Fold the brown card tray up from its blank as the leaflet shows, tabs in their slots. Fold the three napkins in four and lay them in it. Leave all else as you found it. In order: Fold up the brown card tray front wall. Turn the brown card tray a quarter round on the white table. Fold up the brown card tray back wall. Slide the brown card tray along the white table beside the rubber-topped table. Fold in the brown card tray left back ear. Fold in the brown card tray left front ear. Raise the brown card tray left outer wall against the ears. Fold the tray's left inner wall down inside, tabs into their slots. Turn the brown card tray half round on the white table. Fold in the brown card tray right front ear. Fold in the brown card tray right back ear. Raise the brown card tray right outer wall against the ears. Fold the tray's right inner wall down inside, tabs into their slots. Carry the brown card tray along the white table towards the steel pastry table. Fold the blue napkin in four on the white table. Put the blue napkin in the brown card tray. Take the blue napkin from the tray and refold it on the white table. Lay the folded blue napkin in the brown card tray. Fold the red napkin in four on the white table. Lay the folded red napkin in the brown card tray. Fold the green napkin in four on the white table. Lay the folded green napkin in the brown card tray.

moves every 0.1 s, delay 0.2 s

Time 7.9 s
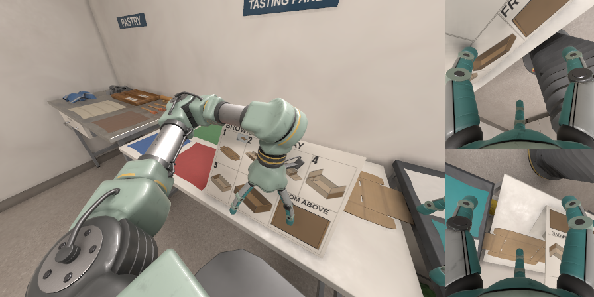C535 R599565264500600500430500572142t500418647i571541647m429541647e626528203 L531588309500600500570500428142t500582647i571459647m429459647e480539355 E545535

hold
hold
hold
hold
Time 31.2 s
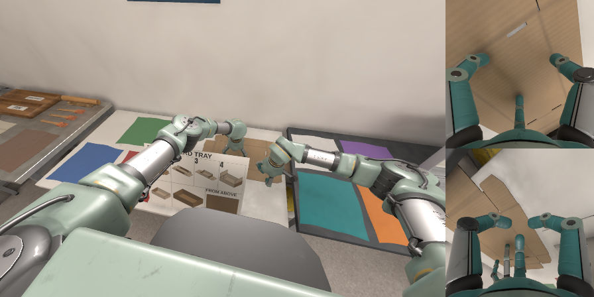C550 R553654335503599514405507470030t500477632i520512633m480511633e607580287 L519667385505597525520475595110t500563646i555468646m446468646e470576328 E512550

R499503500 Li499503501
R499511502
R499519503 Lm497500500
R499523504 L499504498
R498524504499499499500 Li498502500
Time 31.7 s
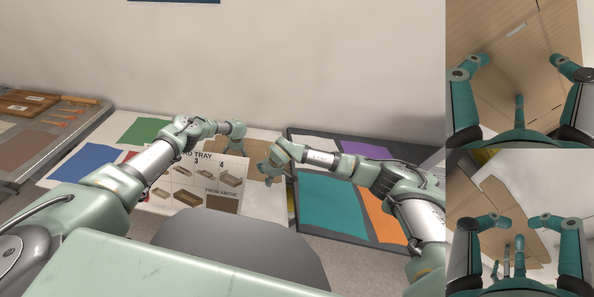C550 R553655336503599514405507470030t500477632i520512633m480511633e607581287 L519667385505597525520475595109t500563646i555469647m446468647e471576328 E512550

R498524504 Li498501500
R498524504
R499525503 Li498500500m497500500
R499520503
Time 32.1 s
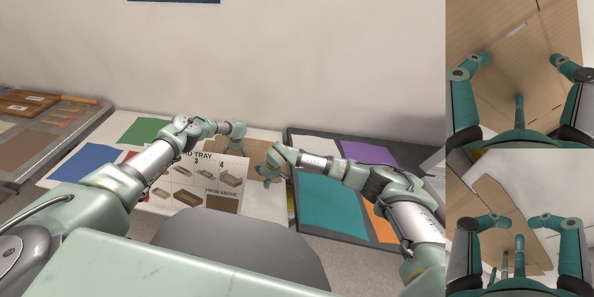C550 R553663337503599513405507469030t500477632i520512633m480511633e604585287 L519667385506597525520475595109t500563647i555470647m446469647e470576328 E512550

hold
Li499499500
hold
hold
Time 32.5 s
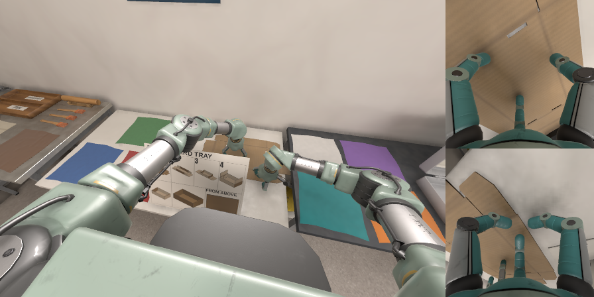C550 R553670338503599513405507469030t500477632i520512633m480511633e601590287 L519667385506597525520475595109t500563647i554470647m445468647e470576328 E512550

R499500500
R500501500
Li499499500
R500501499 Li499498500
R499502499
hold
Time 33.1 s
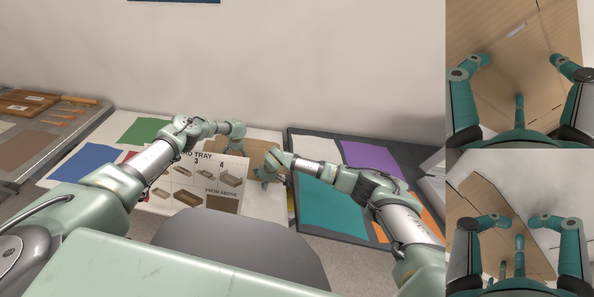C550 R553671338503599513405507469030t500477632i520512633m480511633e601590287 L519668385506597525520475595109t500563647i555469646m445468646e470576328 E512550

R499502500
R499502500
Li499498501
R500502500
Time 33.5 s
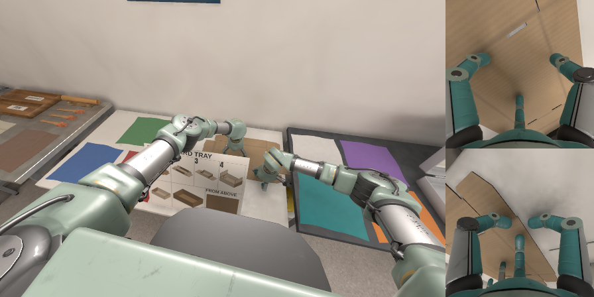C550 R553671338503599513405507469030t500477632i520512633m480511633e600591286 L519667385506597525520475595110t500563647i554469646m445468646e470576328 E512550

R500501500
R500502500
Li499497500
R500502500
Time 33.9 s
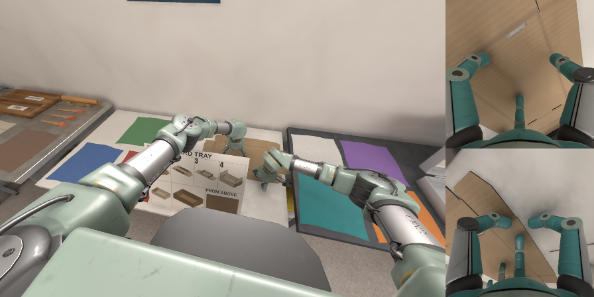C550 R553672339503599513405507469030t500477632i520512633m480511633e600591286 L519667385505597525520475595110t500563647i554469647m445468646e470576328 E512550

R500502499
R500502499 Lm498501501
R499502499
R500503500
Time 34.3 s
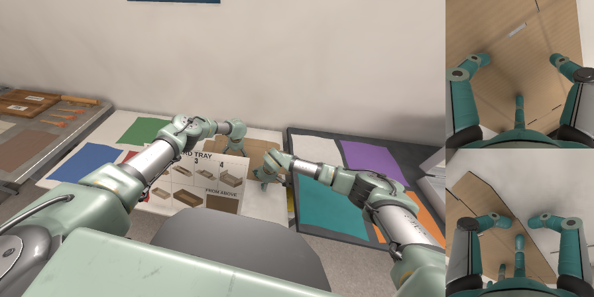C550 R553673339503599513405507469030t500477632i520512632m480511633e600592286 L519667385505597525520475595110t500563647i554469647m445468646e470576328 E512550

R500499499
Lm498501500
Li500497500
hold
Ri501500501
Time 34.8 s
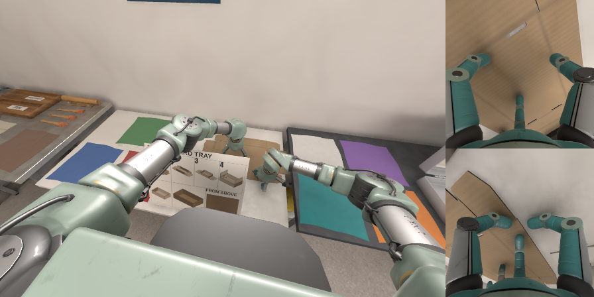C550 R553673339503599513405507469029t500477632i519511632m480511633e600592286 L519667385506597525520475595109t500563647i554469647m445469647e470576328 E512550

hold
Ri502500501
R500499501
hold
R500499502
hold
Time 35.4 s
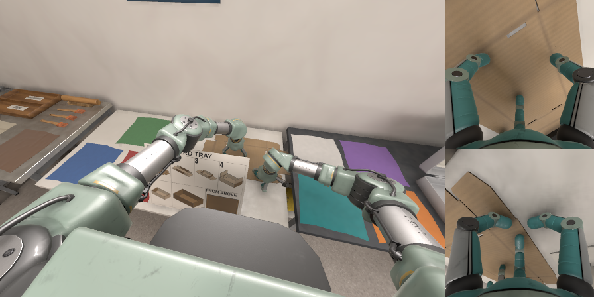C550 R553673339503599513405507469030t500477632i520511632m480512633e600592286 L519667385506597525520475595110t500563647i554468647m445468647e470576328 E512550

R500499502i501500501
R500499502
R500500502 Li500497500
R500500502
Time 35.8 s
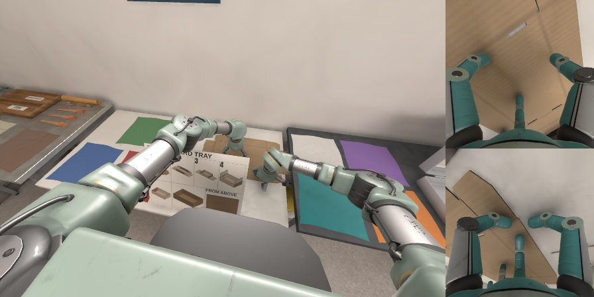C550 R553673339503599513405507469030t500477632i521511633m480512633e600592286 L519667385506597525520475595110t500563647i554468647m445468647e470576328 E512550

R500500502i500501501
hold
R500500502i499501501 Li501497500
R500500502
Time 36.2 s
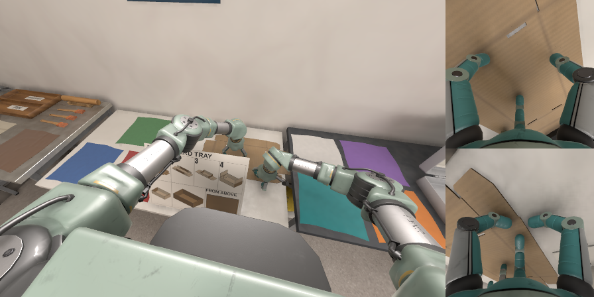C550 R553673340503599513405507469030t500477632i521511633m480512633e599592287 L519667385506597525520475595110t500563647i554468647m445468647e470576328 E512550

R500500502
R501500502
hold
R501500502
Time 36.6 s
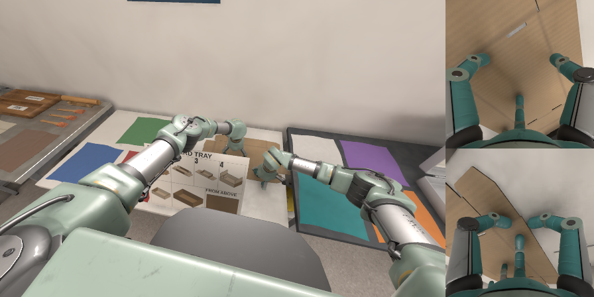C550 R553673341503599513405507469030t500477632i520512633m480512633e599592287 L519667385506597525520475595110t500563647i554468647m445468647e470576328 E512550

R500500502
hold
R500500501
hold
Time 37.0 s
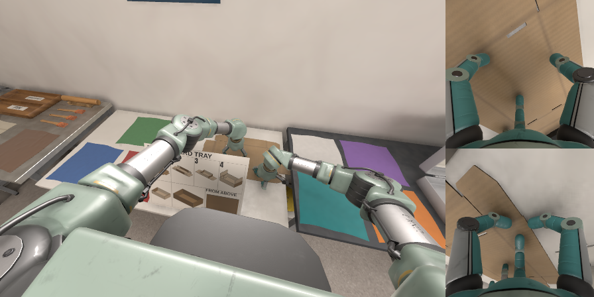C550 R553673342503599513405507469030t500477632i520512633m480512633e599591287 L519667385506597525520475595110t500563647i554468647m445468647e470576328 E512550

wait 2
R500500500
R500500501i501500500
hold
R500500501i501499500
hold
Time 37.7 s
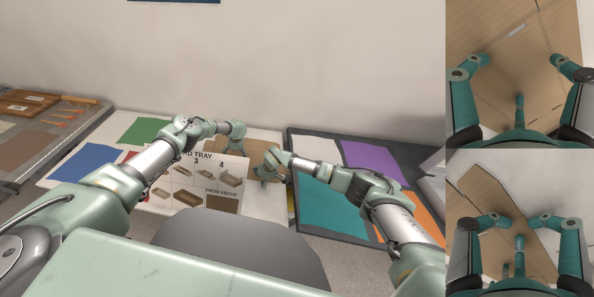C550 R553673342503599513405507469030t500477632i520512633m480512633e598591287 L519667385506597525520475595110t500563647i554468647m445468647e470576328 E512550

R500500501
hold
Ri500499501
R500500501 L499504498
R500500502 Lm498501500
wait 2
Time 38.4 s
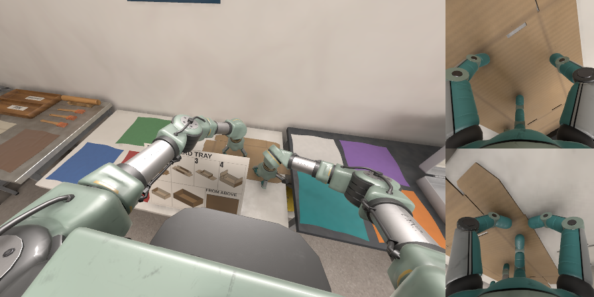C550 R553673343503599513405507469031t500477632i521512633m480512633e598591288 L519667385506597525520474595110t500563647i554468647m445469647e470576328 E512550

Li501498500
Ri499499501
Ri498499501
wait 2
R501500501 Lm499500500
Ri498500500
R501499501 L499505498
R500499501i498500500
L499504498i501498500m499499501
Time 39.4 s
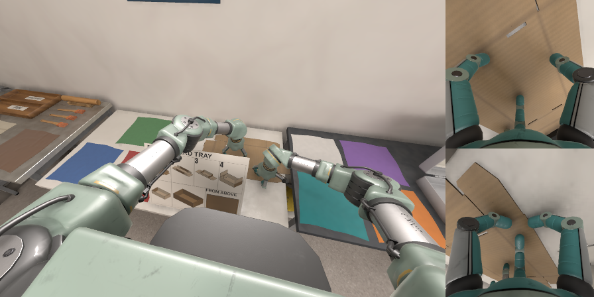C550 R553673343503599513405507469030t500477632i521511633m480512633e598591288 L519667385505597525520474595110t500563647i555468647m445469646e471576328 E512550

R500498502
hold
hold
R499498501i497499499
R499498501 Lm498499500
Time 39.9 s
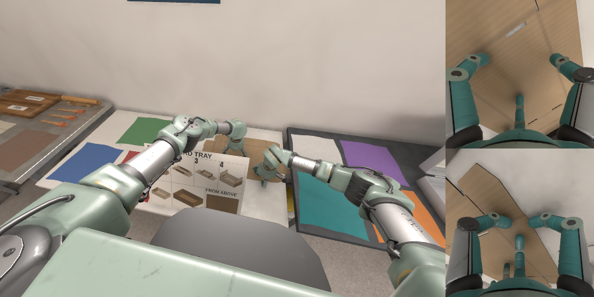C550 R554673343503599513405507469031t500477632i521512634m480512633e598591288 L519667385506597525520475595110t500563647i555468646m446469647e471576328 E512550

hold
Ri497499498 Li500498500
Ri496498498 L498504497i500499500
Lm498498500
Li499499500
Ri496498498
R500498501
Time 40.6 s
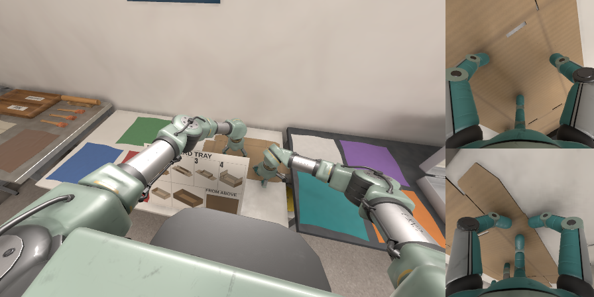C550 R554673343503599513405507469030t500477632i521512633m480512633e598591288 L519667385505597525520474595110t500563646i555468646m445470647e470576328 E512550

R500497501i496499497 Lm498497500
R500496501
Ri495499497 Li499499501
R499496501 L499504497m499496500
R499496501
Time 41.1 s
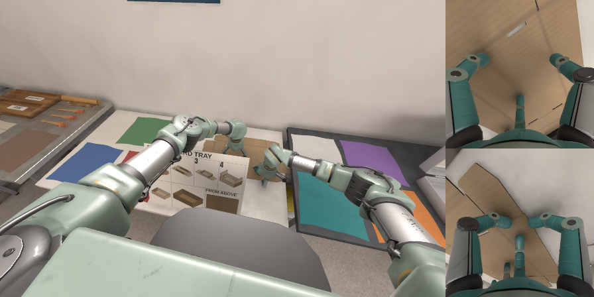C550 R554672343503599513405507469030t500477632i520512633m480512633e598591288 L519668385505597525520474595110t500563646i555468646m445470647e470576328 E512550

R499496501i496498498
R499497499i501500501 Lm499496500
R500497499i503501502
R500496499 Li499500501m499495500
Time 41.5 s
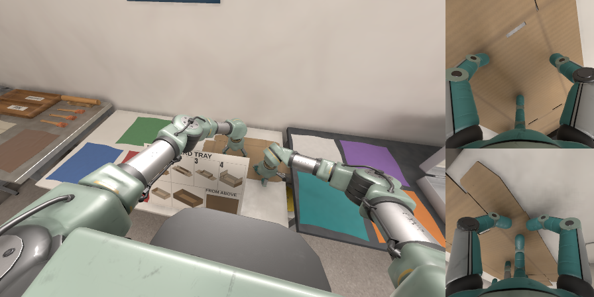C550 R554672344503599513405507469028t500477632i516511631m480512633e598590288 L519667385505597525520474595110t500563646i555468647m445469647e471576328 E512550

hold
hold
Ri501500500
Li498501500
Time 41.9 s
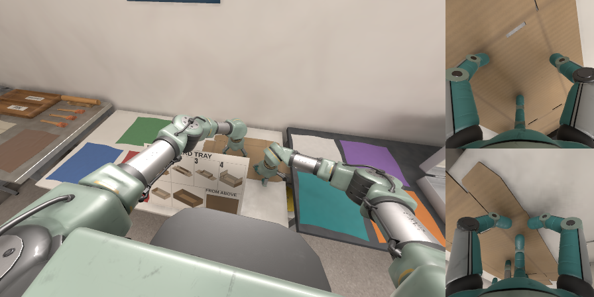C550 R554671344503599513405507469029t500477632i519512632m480512633e598590288 L519667385505597525519474595110t500563646i555468647m445469647e471576328 E512550

Lm499495500
hold
L498505497
L499506497
L499508498m499494500
Li498502501
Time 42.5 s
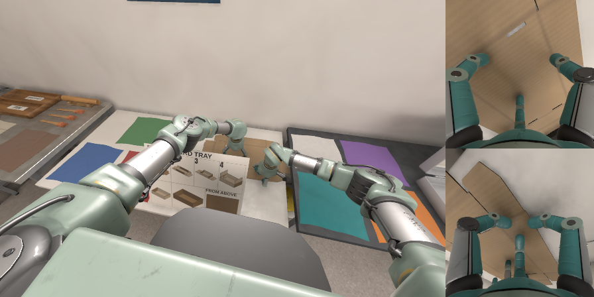C550 R554671344503599513405507469030t500477632i520512632m480512633e598590288 L519667385505597525519474595110t500563646i555468646m445469647e471576328 E512550

L499509497
hold
L498510497
Li497503501
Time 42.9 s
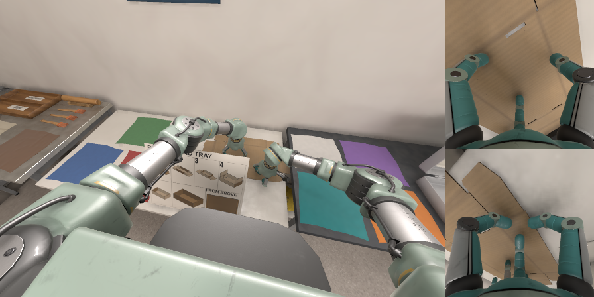C550 R554671344503599513405507469030t500477632i520512632m480512633e598590289 L520668386505597525519475595111t500563646i555467646m445468646e472577328 E512550

hold
L499510497
Li497504502
L499511497
Lm500496501
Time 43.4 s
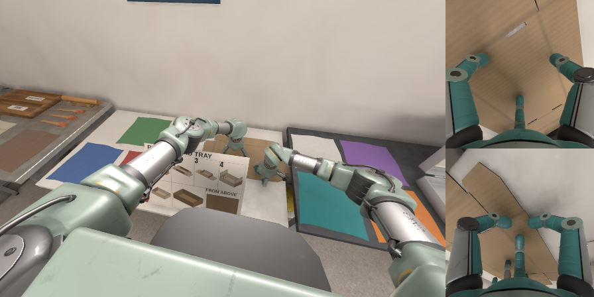C550 R554671344503599513405507469030t500477632i520512632m480512633e598590289 L519668386505597524519475595111t500563646i555467646m445468646e472577328 E512550

hold
hold
R499500500498500501500t500493500i506503500m494503500 Li496504501
R499501500497500501500
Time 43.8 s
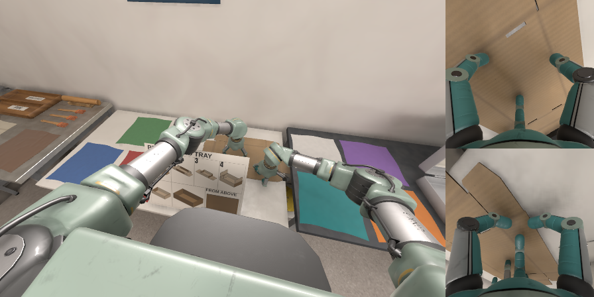C550 R554671344503599513405507469030t500477632i520512632m480512633e598590289 L520668386505597524519475595110t500563646i555468647m446469647e472578328 E512550

R499501500495501502500i505503500m495503500 Li496505501
R499501500495501502500 Lm499495500
R499501500496501501500
R499502501497500500500 Li495505502
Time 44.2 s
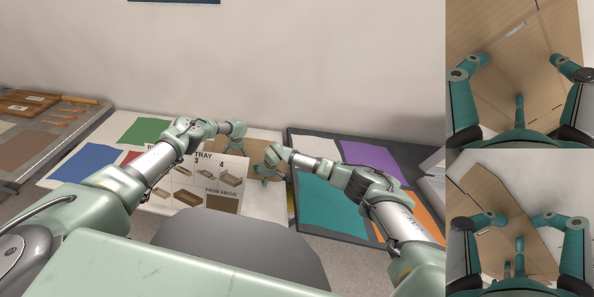C550 R554671344502600510405505469042t500470632i525514633m475514633e598590289 L520668386505597524519476595110t500563646i555468646m446469647e472578328 E512550

R500502501498500500500
R500503502
R500502502499500501500
R499502501
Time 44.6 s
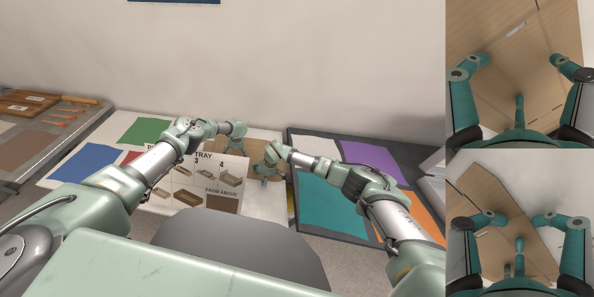C550 R554672344501600506405503469044t500470632i526515633m474515633e596590290 L520668386505597524519476595110t500563646i555468646m445469646e472578327 E512550

R500501501499500500500
Li495506502
hold
hold
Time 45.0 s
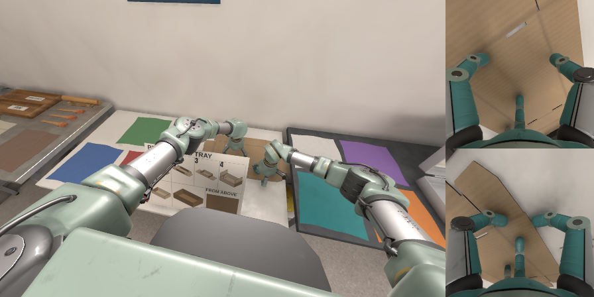C550 R554673345501600505405502469044t500470632i526515633m474515633e595591291 L519668386505597524519476595110t500563646i555468647m445469646e472578327 E512550

hold
L499510498
R499500500 Li494506501m500495501
R499500501
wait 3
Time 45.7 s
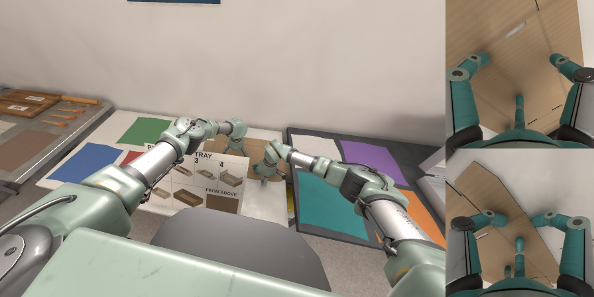C550 R554673345501600505405502469044t500470632i526515633m474515633e595591291 L520668386505597524519476595110t500563646i555469647m445468646e472578327 E512550

Li495504501
R500500500
R500501500 Li496503501
hold
R499502500
Li496502501
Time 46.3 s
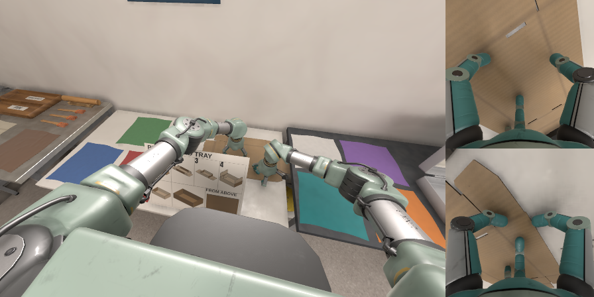C550 R554673345501600505405502469044t500470632i526515633m474515633e595591291 L520668386505597524519475595109t500563647i554470647m445468647e472578328 E512550

hold
R500500499t500499501i499499500m501500500
Rt500502500i495497498m505497499
R500501499t500505498i491495495m508495496
Rt500500501i501501500m498501500 Li496502501
Rt500498501i504502502m495503502
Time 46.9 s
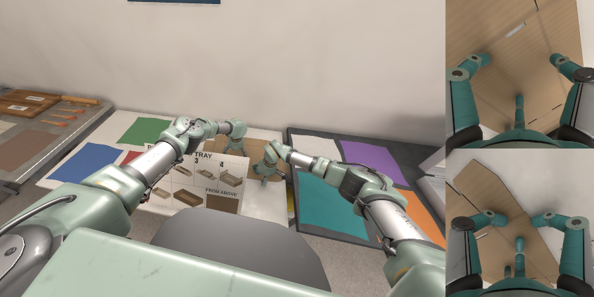C550 R554674345501600505405502469039t500471632i523513632m477513632e595591291 L520668386505597524519475595109t500563647i554469647m445468647e472578328 E512550

Li497501501
Rt500496502i502501501
hold
R500501500 Lm501496500
Rm497501502
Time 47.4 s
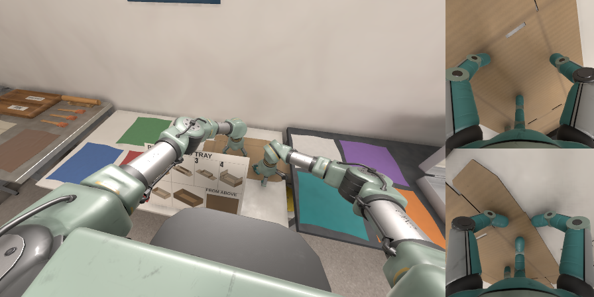C550 R554674345501600505405502469042t500471632i526515633m475514632e595591291 L520668386505597524519475595109t500563647i554469647m445468647e472578328 E512550

hold
Rt500497502
R500502500m497502502 L499511497i497500501m501497500
hold
R500503500m497502502 Lm501497501
R500504500m496502502
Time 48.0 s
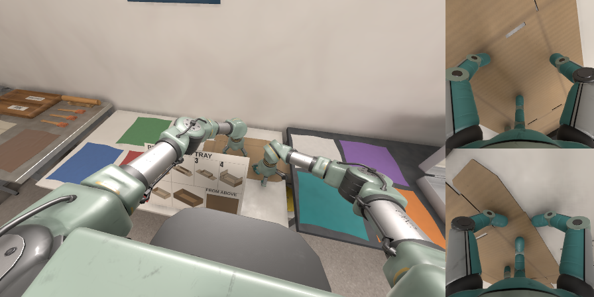C550 R553674345501600505405502469043t500470632i526515633m475514632e595591291 L520668386505597524519475595110t500563647i554469647m445468646e472578328 E512550

Li497499501
hold
Rt500497502
hold
Rm495502503
Li498499501
Li498498501
Rm495503503
Rm494503503
Rt500497503
hold
Rm494503504
Li498497501
R500502500 Lm500496501
R500502500500499500500
R500501500
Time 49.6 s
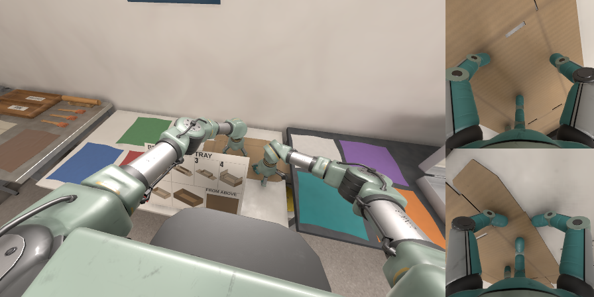C550 R553674345501600505405502469044t500470632i526515633m474515632e595591291 L520668386505597524520475595109t500563647i555469647m446469646e473578328 E512550

R500501500501499499500t500497502
Rm496502503
L498511497i498497501
Rt500498501 Lm500497501
Rm497502502
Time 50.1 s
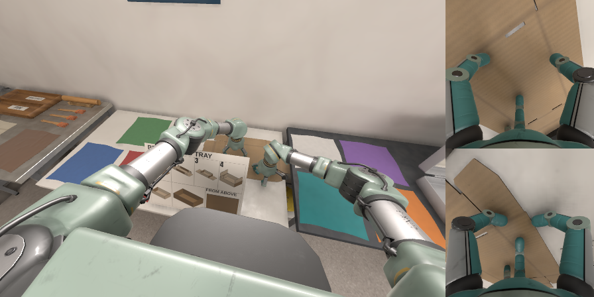C550 R553673345501600506405503468045t500469634i526515633m473516633e595591291 L520668386505597524520475595110t500563647i554469647m446468647e473578328 E512550

hold
Rt500499500
Rm497501501
R500501499
Rm498501501
Rt500501500
hold
Rt500501499 Li499497501m501498501
Rm499500501
hold
R500501500t500501500m500500501 Li499497500
R500503500
hold
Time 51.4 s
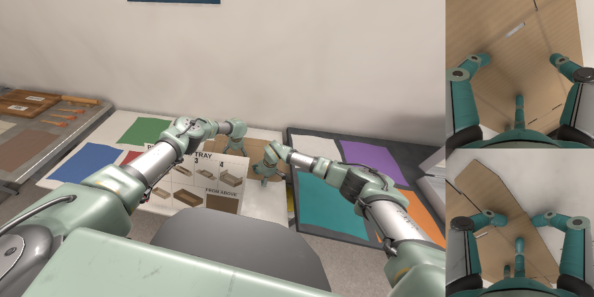C550 R554673345501600507405503468045t500469633i526515633m472516633e595591290 L520668386505597524520475595110t500563647i554469647m445468647e472578328 E512550

Rm500499500
R500504499
Rm500499501
Li500497501
Lm501499500
R500504499t500499500
hold
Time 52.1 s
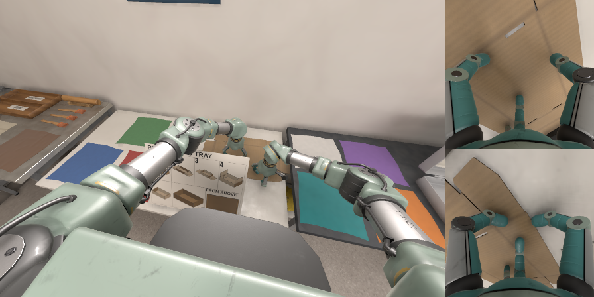C550 R553674345501600507405503468044t500470632i526515633m473516632e595591291 L520668386506597524520475595110t500563647i554469646m445468647e472578328 E512550

Rm501499501
R501504499m501499502
Rt500500501
Lm501498501
Ri501501500m500499502 Li500496500
hold
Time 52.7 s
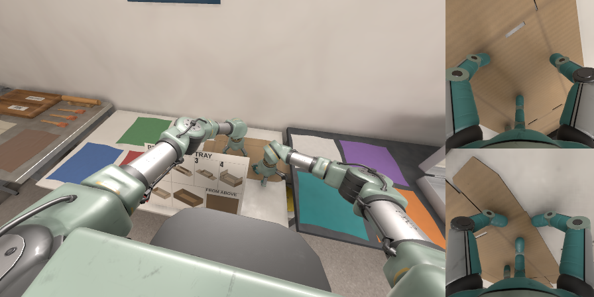C550 R553674345501600507405503468044t500470632i526515632m474515632e595591291 L520668386505597524520475595110t500563647i554469646m445468646e473578327 E512550

hold
Rt500505501i496498501m504497501
Rt500505500i496498500 Lm501498502
R501503498t500505500i496498500m504497500 Li500495501
Rt500501500i499500500m502499500
Rt500500499i496498498m503499499
Rt500501499i495497498m504498499
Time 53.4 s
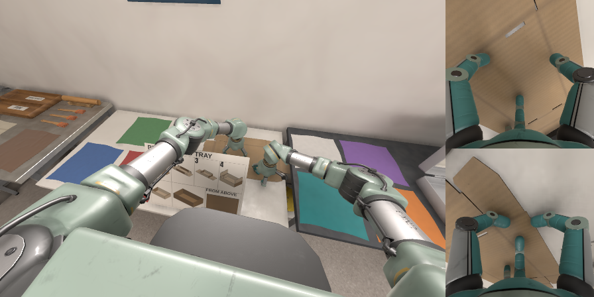C550 R553674345501600507405503468037t500475632i524514633m477513632e595591291 L520668386506597524520475595110t500563647i554469646m445468647e472578328 E512550

Rm504498499
R500503500
Rt500502500i495497499 Lm501499500
Rm501499500
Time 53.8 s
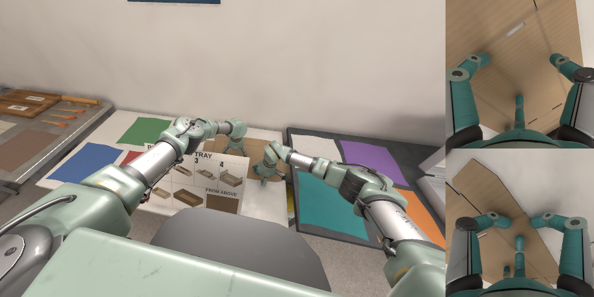C550 R553674345501600506405503468033t500476631i522514632m480511631e595591291 L520667386506597524520475595110t500563647i554468647m446468647e472578328 E512550

hold
Ri496497499 Li501495500
Rm501500500
hold
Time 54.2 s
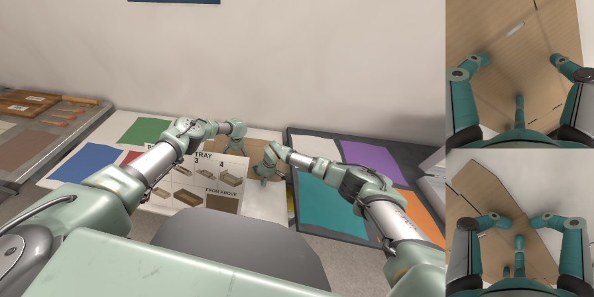C550 R553674345501600506405503468030t500477631i522513631m481510630e595591291 L520668386505597524520475595110t500563647i554469647m446468647e472578328 E512550

hold
hold
R500500501
R501501502
R501500502
Lm500499501
R501499503
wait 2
R500498503
hold
R500497503
R501497502
R501497502
